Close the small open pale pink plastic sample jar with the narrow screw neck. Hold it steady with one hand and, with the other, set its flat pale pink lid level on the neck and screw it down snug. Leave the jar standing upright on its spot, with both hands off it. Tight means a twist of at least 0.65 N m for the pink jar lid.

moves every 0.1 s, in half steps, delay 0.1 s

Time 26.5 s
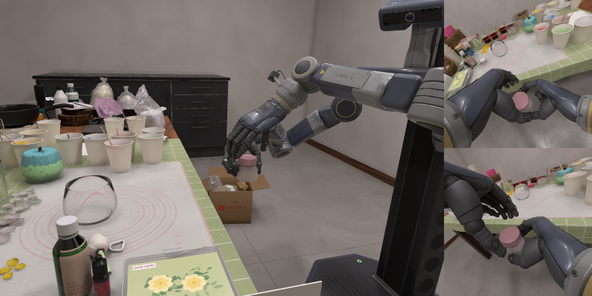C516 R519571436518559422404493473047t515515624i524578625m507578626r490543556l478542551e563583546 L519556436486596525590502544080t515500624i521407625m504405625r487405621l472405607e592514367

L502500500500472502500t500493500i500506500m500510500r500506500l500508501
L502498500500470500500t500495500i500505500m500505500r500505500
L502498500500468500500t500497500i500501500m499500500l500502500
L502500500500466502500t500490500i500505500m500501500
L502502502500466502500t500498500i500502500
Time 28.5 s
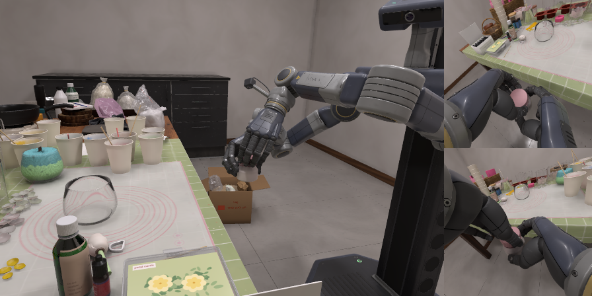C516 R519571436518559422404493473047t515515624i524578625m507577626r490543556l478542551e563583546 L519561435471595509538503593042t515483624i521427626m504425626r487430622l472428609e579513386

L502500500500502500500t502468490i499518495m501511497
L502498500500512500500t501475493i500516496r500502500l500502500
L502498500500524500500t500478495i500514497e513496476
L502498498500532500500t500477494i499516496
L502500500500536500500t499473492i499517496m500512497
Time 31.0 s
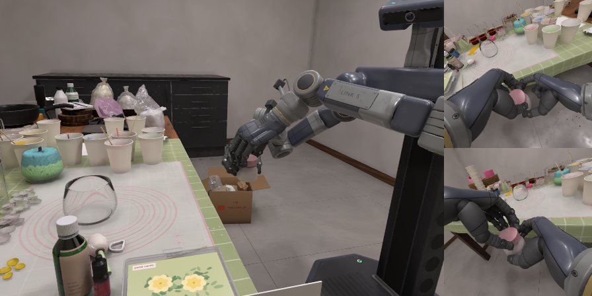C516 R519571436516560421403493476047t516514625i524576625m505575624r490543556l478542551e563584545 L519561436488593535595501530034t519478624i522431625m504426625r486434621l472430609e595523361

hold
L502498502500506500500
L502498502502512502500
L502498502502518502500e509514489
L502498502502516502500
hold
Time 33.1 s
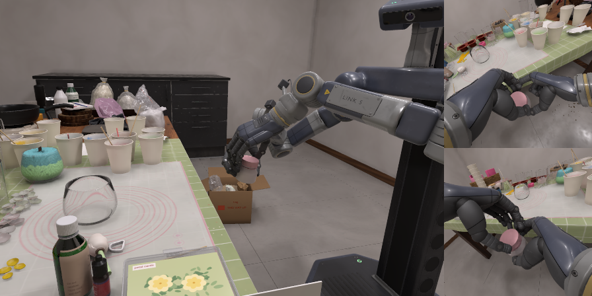C516 R519571436518560422404494474046t505516623i525576625m507579625r490543556l478542551e563583545 L519561436492593537599502515050t519487624i522424625m504420625r486424621l472420609e597527359

Rt510534491 Lt497501500i499494500m499491500l501498500
L500498500t500498500m499492500
Rt509534491 L500490500t501497500i499495500
L500480500i499495500
Rt508535491i497483497 L502466502e499478506
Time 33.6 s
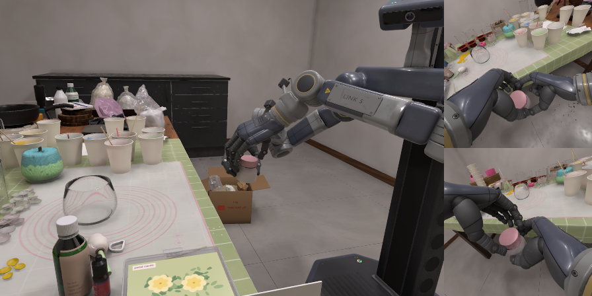C516 R519571436518560422404494473047t511515624i525577625m507578626r490543556l478542551e563583546 L519560436492593537599502515059t515489624i521419625m504411625r487418621l473416609e597526359

R500498500 L504454496m500505500e502476504
R484494498500508500500 L509452473502500500500i501501500m500508500e521484487
R465492492500518500500 L516458446506500499500i501502500
R444488483500526500500 L523470421508500499500
R423484479500532502500 L527482408508500499500
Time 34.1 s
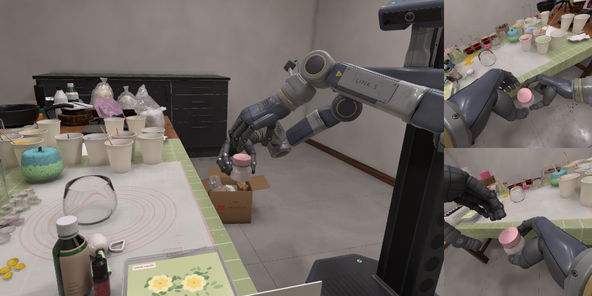C516 R513570435511559420402494482047t514515624i524577625m506577626r490543556l478542551e561582544 L521549428492592539599502515057t515488624i521417625m504417625r487418621l473416609e601522356

R402482475500536502500e460470448 L529492404508500499500i500501500e568534458
R392482474500538500500e457462441 L527500406508500499500e568536464
R388482473500538500500t505536490m499483495e458460432 L526504410510500501500e563540470
R388484471500538502500e463458428 L525508419508500501500
R388486471500536502500e469454421 L519508437506500499500
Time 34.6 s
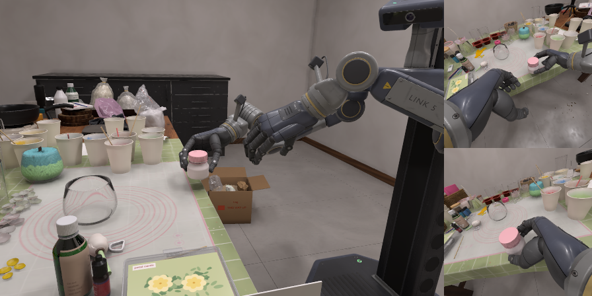C516 R484566427484560421401494515047t515515624i524578625m506577626r490543556l478542551e551574529 L528548403492588547599501516056t515488624i521418625m504417625r487418621l473416609e620532346

R388490473498536502500e474448416 L513504458506500499500
R388498475498536500500 L508502481
R394504474500532500500 L504500496
R411512478500524502500
R430518484500518502500
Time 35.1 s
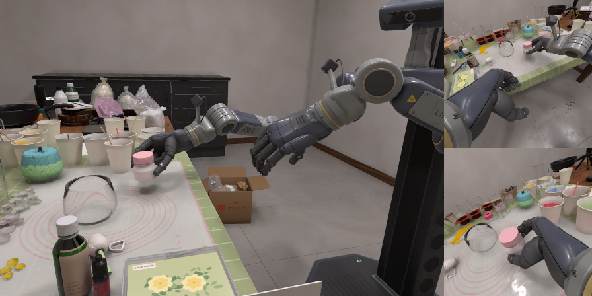C516 R451566419460560430411494545047t515515624i524578625m505577626r490543556l478542551e545557501 L531549395492586550599500515056t515488624i521418625m504417625r487418621l473416609e627537343

R451524492
R469524496
R486516502
R498504502
hold
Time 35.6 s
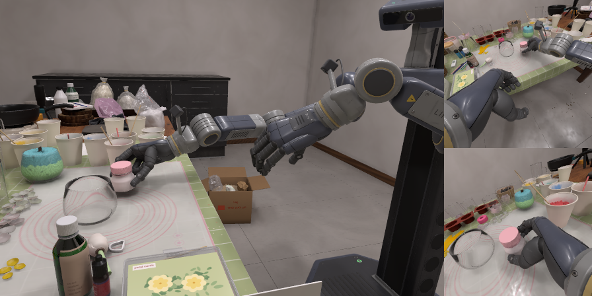C516 R443571417458560432413493549047t515515624i524578625m505577626r490543556l478542551e546552492 L531549395492586550599500515056t515488624i521418625m504417625r487418621l473416609e627537343

R502498502500502500500
hold
hold
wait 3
L500498504
hold
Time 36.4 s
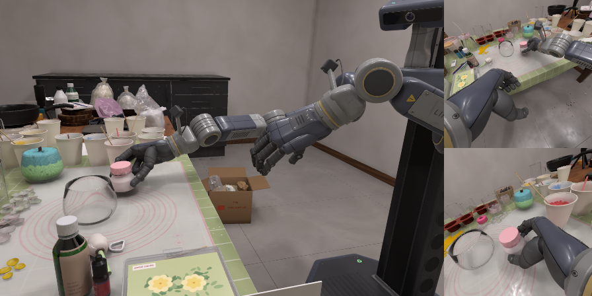C516 R443571417457560432413493549047t515515624i524578625m505577626r490543556l478542551e547552491 L531549395492586550599500515056t515488624i521418625m504417625r487418621l473416609e627537343

hold
R502498504
Rt502535490
R502502504
R500510504498500502500
R500514502496500502500
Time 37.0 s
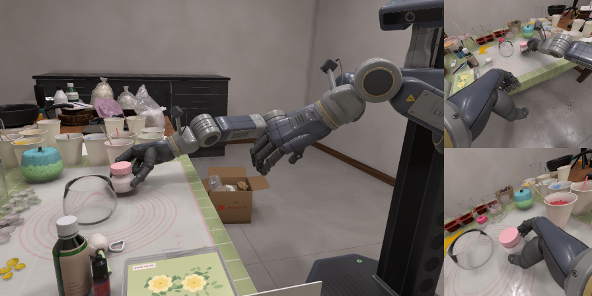C516 R443571417457560432413493549047t515515624i524578625m505577626r490543556l478542551e547552491 L531549395492586550599500515056t515488624i521418625m504417625r487418621l473416609e626537343

R500512502
R500508502
R502504504
R502502504t502518497i499491499m500491498
Rt499500500i500499500m500499500
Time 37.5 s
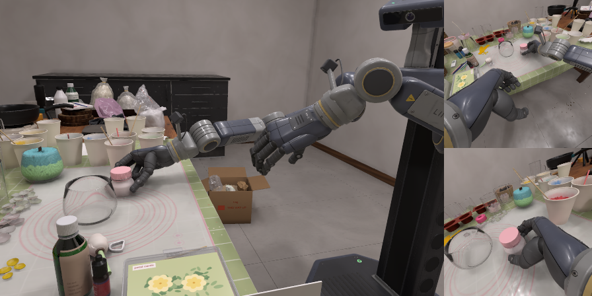C516 R442574417456558431413493549047t515515624i524578625m505577626r490543556l478542551e547554491 L531549395492586550599500515056t515488624i521418625m504417625r487418621l473416609e626537343

R502500502t500499500i500501500m500501500
Rt500498500i500503500m500503500
Rt500498500i500504500m500504500
Rt500492500i500508500m500508500r500499502l500499501
Rt500492500i500509500r500497503l501498505
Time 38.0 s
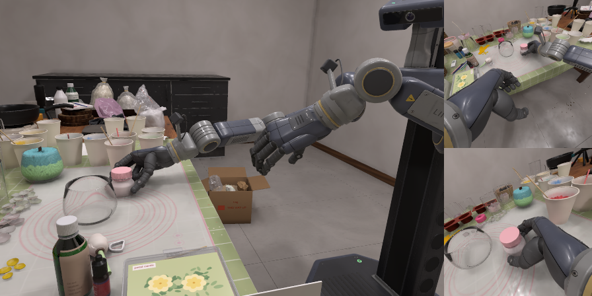C516 R442575417456558432413493549055t515511624i524582625m505581626r490542556l478542551e547554491 L531549395492586550599500515056t515488624i521418625m504417625r487418621l473416609e626537343

Rt500495500i500504500r500498506l500499504
Rt500499500m501502499r500499504l501498504
Rt500501500r500500503l500499504
Rr500500502l501499504
Rr500500502
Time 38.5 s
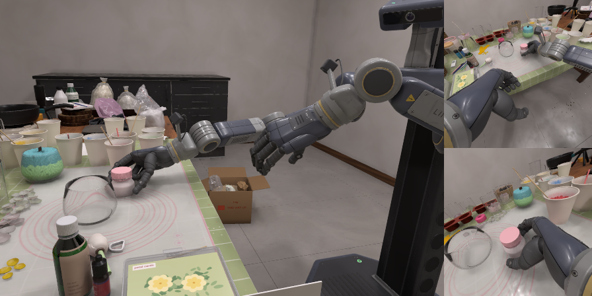C516 R442574417456558432413493549067t514505624i524587626m506588625r490540562l478539557e547554491 L531549395492586550599500515056t515488624i521418625m504417625r487418621l473416609e626537343

Rr500500502
Rr500500502
Rr500500502
R507492509t501497500i500504500m500504500
R517480522
R526468535e489522560
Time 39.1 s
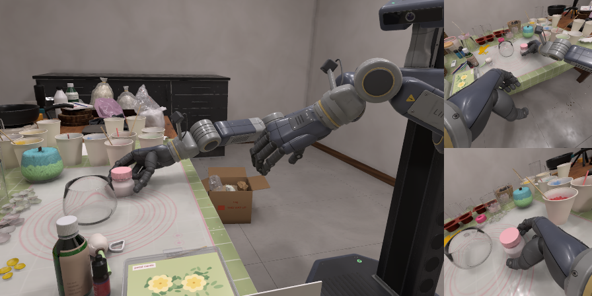C516 R443573418456558432413493549070t515504624i524589626m506590625r490540566l479539559e547554492 L531549395492586550599500515056t515488624i521418625m504417625r487418621l473416609e626537343

R537456544e488520570
R546450547t500499500
R550446544
R551448536
R550448530
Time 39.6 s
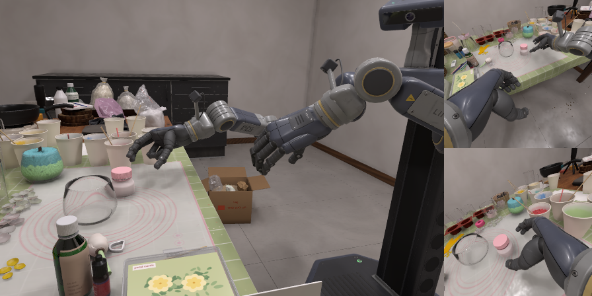C516 R454561429456558432414493550074t515502624i524591626m506592625r490540566l479539559e544560509 L531549395492586550599500515056t515488624i521418625m504417625r487418621l473416609e626537343

R543456523
R534468514
R521480508
Re497492506
R502496502
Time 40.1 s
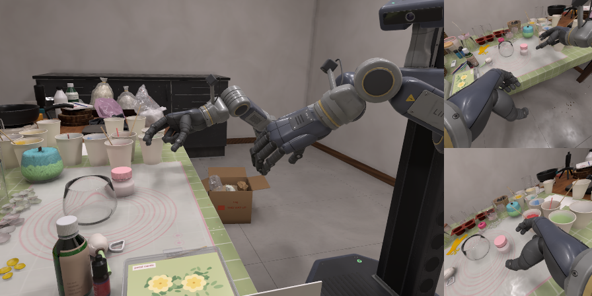C516 R463552434456558432413493550074t515502624i524591626m506592625r490540566l479539559e544561515 L531549395492586550599500515056t515488624i521418625m504417625r487418621l473416609e626537344

hold
hold
hold
hold
hold
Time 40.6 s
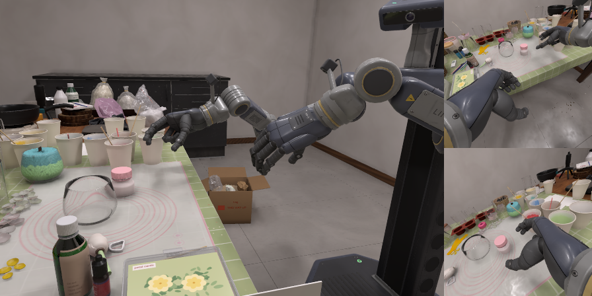C516 R463552434456558432413493549074t515502624i524591626m506592625r490540566l479539559e544560516 L531549395492586550599500515056t515488624i521418625m504417625r487418621l473416609e626537344

R500498502
hold
hold
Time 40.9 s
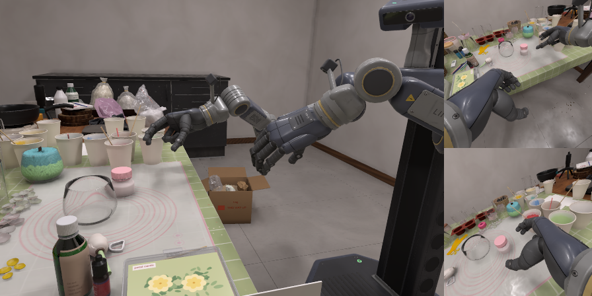C516 R463552434456558432413493549074t515502624i524591626m506592625r490540566l479539559e544560516 L531549395492586550599500515056t515488624i521418625m504417625r487418621l473416609e626537344

hold
hold
hold
hold
hold
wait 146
done
